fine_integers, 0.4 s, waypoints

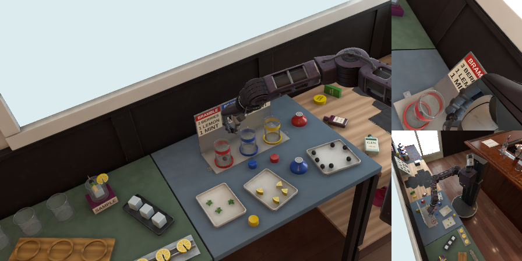R 638 3 157, -1 0 -100, 99 15 -1, 8, tips 13 28 105, 20 47 106, 6 49 105, -8 34 52, -18 33 47. Base. Camera -58 633 966, 63 -44 -64, -66 -74 -14
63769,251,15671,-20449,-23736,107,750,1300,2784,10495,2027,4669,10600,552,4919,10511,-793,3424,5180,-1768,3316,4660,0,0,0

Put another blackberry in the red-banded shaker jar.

67046,2975,11347,-20510,-23794,-7,0,1356,3381,10296,1938,4379,10477,538,4757,10441,-799,3437,5171,-1722,3312,4737,12,16,1
